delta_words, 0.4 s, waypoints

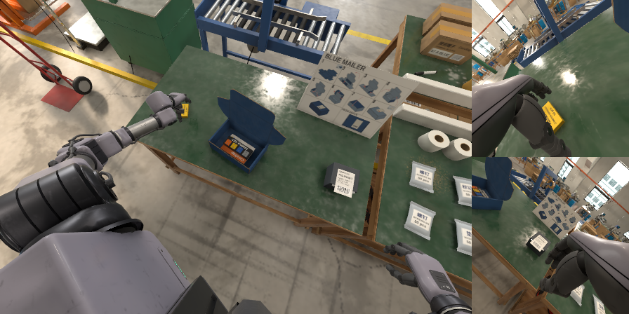R 452 603 -88, 2 100 8, 21 -8 97, 28, tips 15 25 125, 22 69 125, 5 68 125, -13 69 121, -33 69 109. L -266 787 564, 1 100 2, -23 2 -97, 96, tips 15 13 122, 26 -107 124, 5 -107 125, -16 -107 121, -40 -103 103. Base. Camera 1696, 0 93 36, 100 0 0

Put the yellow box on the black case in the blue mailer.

R right 0 open 1t500500500i500500500m500500500r500499500l500500500 L left 34 down 16 away 59 ccw 14 tipleft 1t500500500i500500500m500500500r500501500l500500500 B500500500
